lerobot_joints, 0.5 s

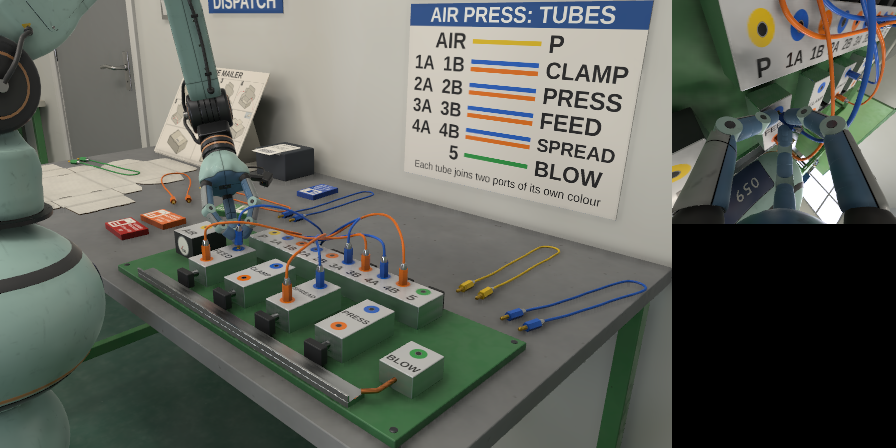R joints -2 38 121 135 -54 -5, 289 -132 60, -40 -58 -71, -53 -49 70, 9, tips 0 -16 147, 12 2 145, -7 6 144. Torso joints 292. Base. Camera -382 -778 406, 78 52 -34, 55 -83 0
{"j1.pos": -1.9, "j2.pos": 38.3, "j3.pos": 121.2, "j4.pos": 135.5, "j5.pos": -54.1, "j6.pos": -4.6, "grip.pos": 6, "thumb_x.pos": 0.0, "thumb_y.pos": -15.7, "thumb_z.pos": 146.6, "index_x.pos": 12.2, "index_y.pos": 1.8, "index_z.pos": 145.0, "middle_x.pos": -7.4, "middle_y.pos": 5.7, "middle_z.pos": 144.0, "t1.pos": 292.4, "forward.pos": 0.0, "left.pos": 0.0, "turn_left.pos": 0.0}

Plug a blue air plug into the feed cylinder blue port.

{"j1.pos": -1.6, "j2.pos": 38.9, "j3.pos": 121.1, "j4.pos": 135.6, "j5.pos": -52.6, "j6.pos": -4.8, "grip.pos": 0, "thumb_x.pos": 0.0, "thumb_y.pos": -19.1, "thumb_z.pos": 148.5, "index_x.pos": -3.3, "index_y.pos": -0.1, "index_z.pos": 137.8, "middle_x.pos": 5.4, "middle_y.pos": -0.4, "middle_z.pos": 136.0, "t1.pos": 292.1, "forward.pos": -0.1, "left.pos": -0.1, "turn_left.pos": 0.0}
